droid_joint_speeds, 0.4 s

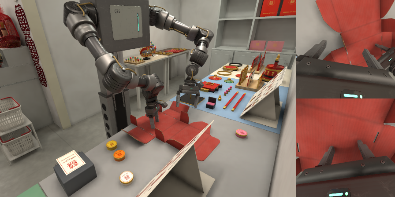R joints 51 5 -105 87 -65 -45 143, 347 -26 17, 13 2 -99, 42 -91 3, 70. L joints 65 31 -100 99 -51 -21 119, 462 131 118, 9 -29 -95, -50 -84 20, 110. Torso joints 931. Base. Camera 918 -626 577, -65 63 -43, 71 71 -4

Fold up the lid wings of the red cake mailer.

[0.00, 0.00, 0.00, 0.00, 0.00, 0.00, 0.00, 0.36, -0.07, -0.03, 0.15, -0.54, 0.22, 0.35, 0.18, 0.00, 0.000, 0.000, 0.000, 0.000]
